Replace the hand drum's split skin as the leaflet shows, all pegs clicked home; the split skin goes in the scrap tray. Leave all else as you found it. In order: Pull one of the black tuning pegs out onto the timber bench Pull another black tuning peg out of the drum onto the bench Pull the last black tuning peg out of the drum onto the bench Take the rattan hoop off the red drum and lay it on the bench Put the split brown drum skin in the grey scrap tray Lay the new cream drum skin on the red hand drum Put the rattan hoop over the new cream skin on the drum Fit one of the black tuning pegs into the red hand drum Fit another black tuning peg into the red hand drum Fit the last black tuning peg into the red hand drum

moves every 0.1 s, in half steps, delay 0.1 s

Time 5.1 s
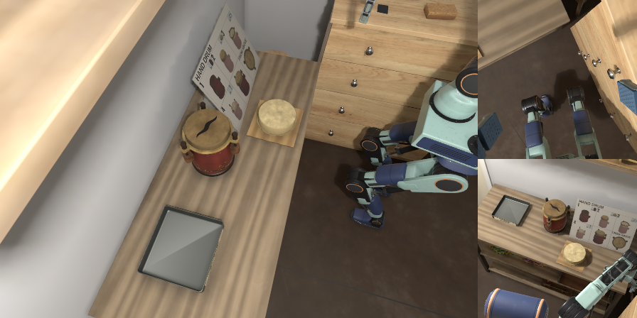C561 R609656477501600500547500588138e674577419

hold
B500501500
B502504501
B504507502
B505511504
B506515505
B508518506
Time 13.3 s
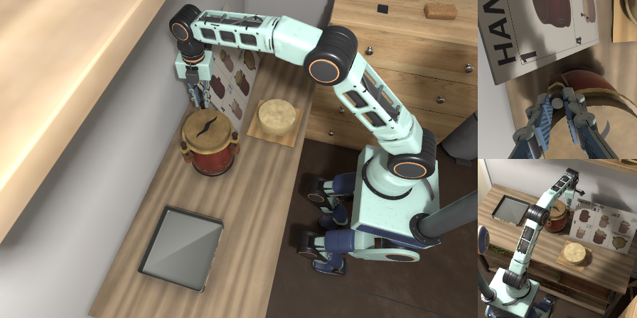C561 R468685404500600499598499481017e547608366

R502490501502404501500
R501492503502400501500
R502490501500400500500
R502490501500396500500
R502490501502398501500
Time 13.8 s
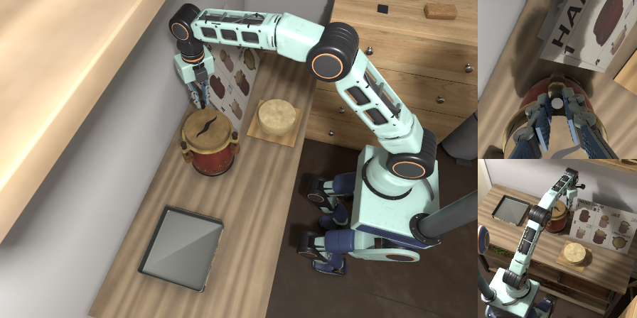C561 R468684404500600500582500557017e548607369

R502490501502412501500
R502490501500486500500
R501490503500568500500
R500490500501606498500
R500490500501612498500
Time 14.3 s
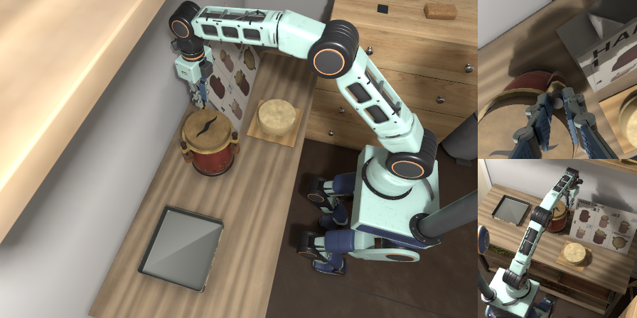C561 R468683404500600499569500572017e548608370

R500492500502610501500
R501490498502612501500
R501490498500610500500
R500490500500612500500
R502492501500610500500
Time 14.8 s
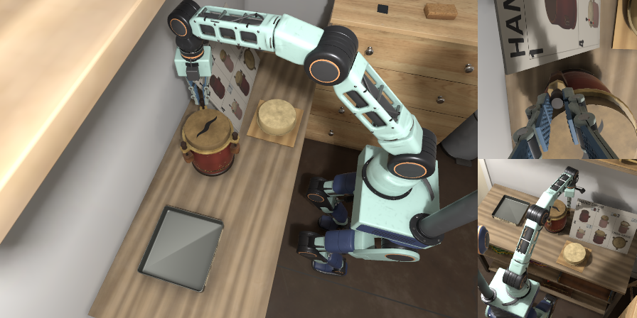C561 R468681404501600499599499486017e547608366

R500490500500596500500
R500490500502518501500
R500490500502436501500
R502490501501398503500e512494521
R501490503499388502500e513496524
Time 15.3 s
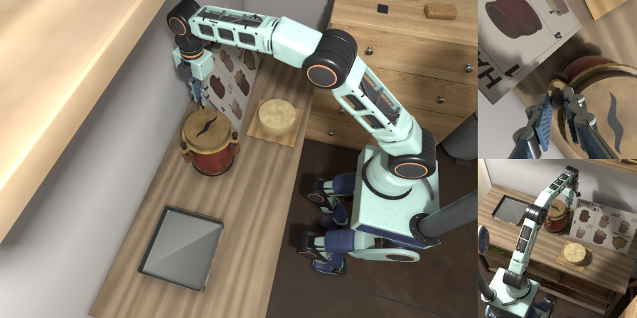C561 R468680404501600500592499461017e547607366

R502490501500388500500e509498518
R502490501502388501500e508498515
R502490501502388501500
R502490501500390500500
R500490500502388501500
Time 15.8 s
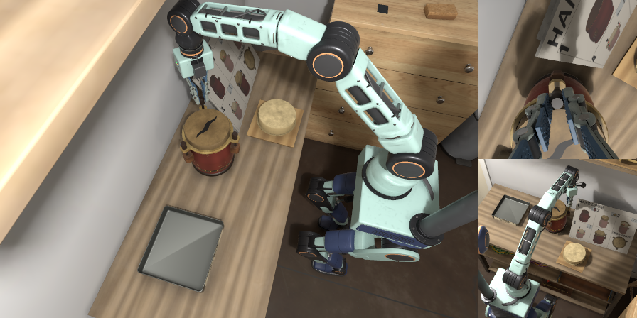C561 R468679404500600500586500552017e549607369

R502490501502404501500
R503490499500480500500
R502490501500566500500
R500490500501606498500
R501490498501610498500
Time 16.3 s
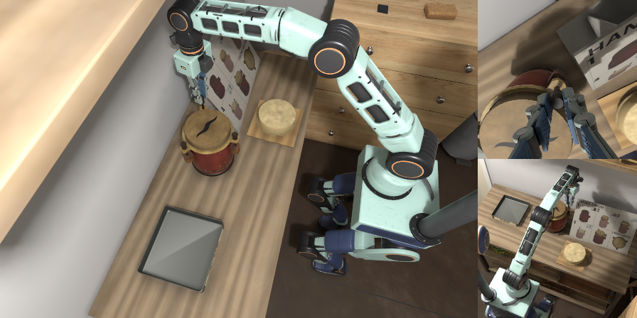C561 R468678404500600499561501579017e549607371

R500492500500610500500
R502490501500610500500
R501490498500612500500
R501494498500610500500
R501492498500612500500
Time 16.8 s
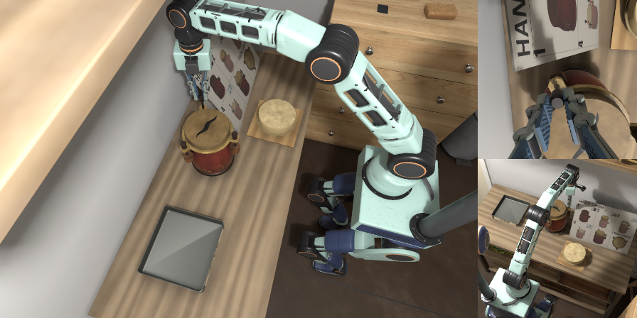C561 R468676404500600500599500487017e547607366

R501488498498604499500
R500490500498564499500
hold
hold
hold
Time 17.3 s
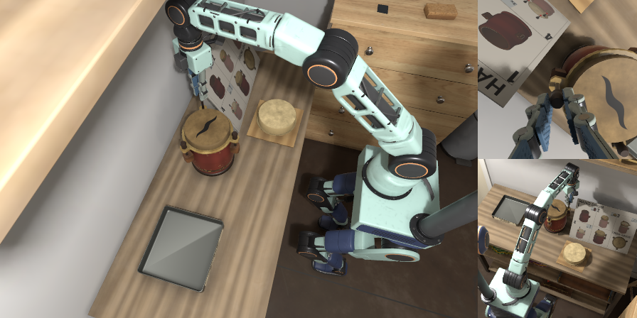C561 R468674404500600499567500425017e546608364

R500480500
R500460500
R503452499
R503452499
R504434493497498501500
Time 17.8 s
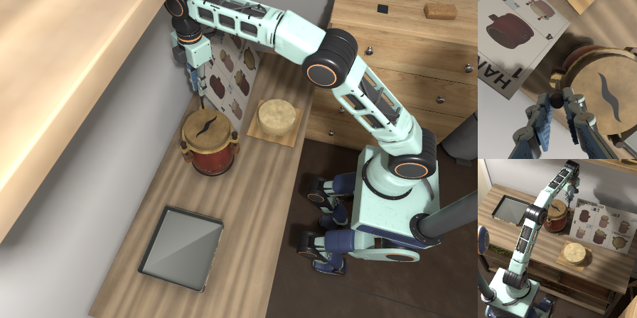C561 R468668404500600500567500426017e546608365

R507416481494494504500
R519416458491492504500
R529426432491490504500
R539450408491490504500
R544482397489490504500
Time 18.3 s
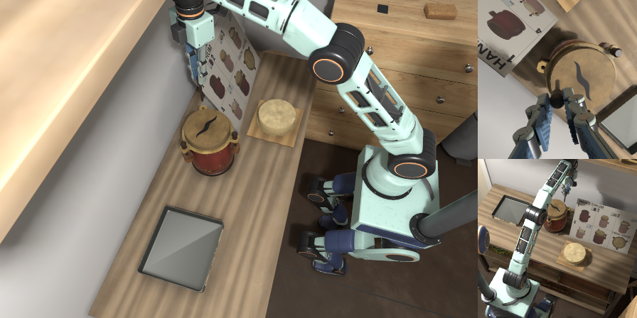C561 R472648395497600494571498430017e550603363

R545510395489490504500
R546526393490490506500
R544538397490492506500
R543548401490490506500
R539556408491490504500
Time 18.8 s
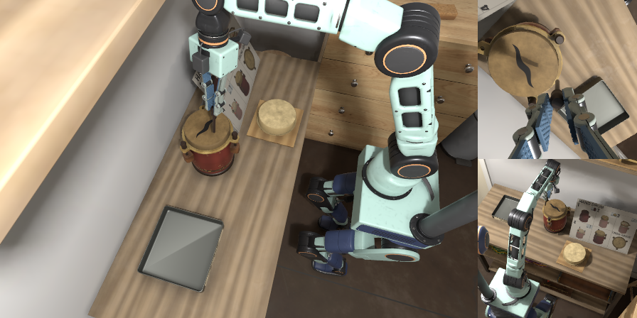C561 R484650367492599485577497436017e573585349

R540562410491490504500
R537570411490490506500
R536576418490492506500
R533580425490492506500
R530584430492490507500
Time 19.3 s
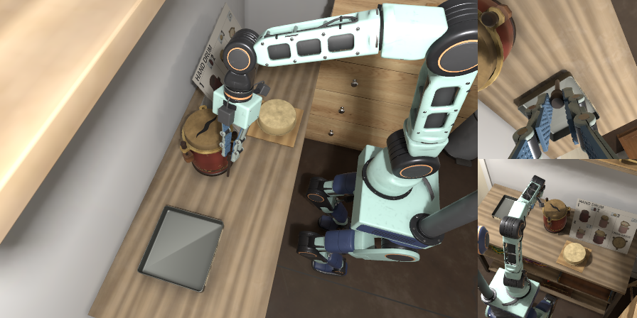C561 R494669342488596476583496444017e587579344

R528592434492490507500
R524594443492492507500
R520594454492492507500
R515590465492492507500
R511578479493494505500
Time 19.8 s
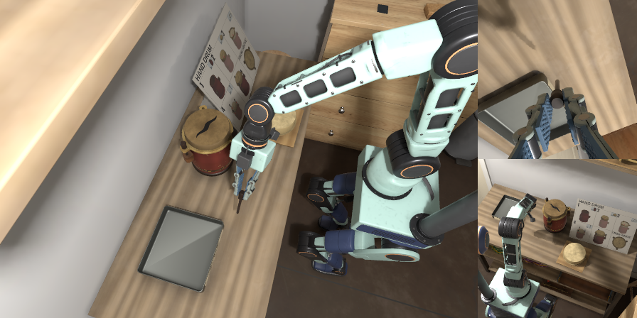C561 R501694326484593467587498451017e586580343

R506568487496496504500
R504558493496496504500
R503552499
R506544510499498502500
R511542523
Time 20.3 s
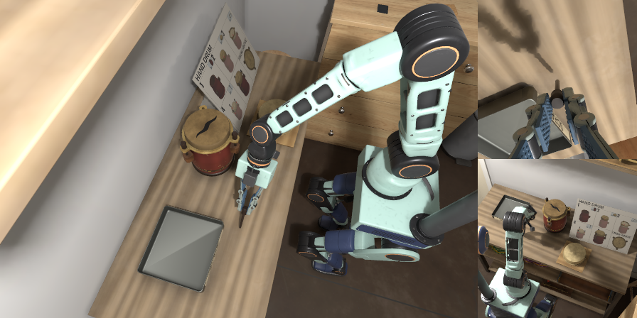C561 R503712322482591462589499455017e575583345

R515538532
R518540536
R515546528
R513550522
R510546516e473520531
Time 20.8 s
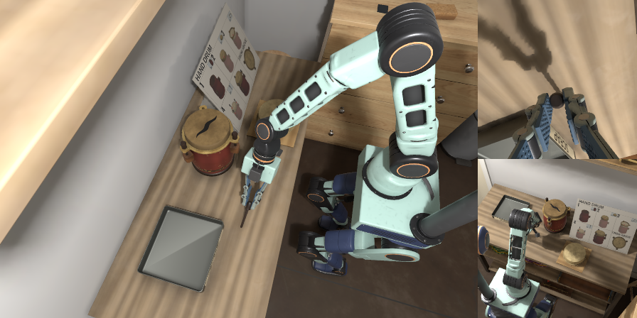C561 R507724331481590462590500456018e568588352

R507540513e476518530
R504534509e477516520
R504526506500500500519
R501516503
hold
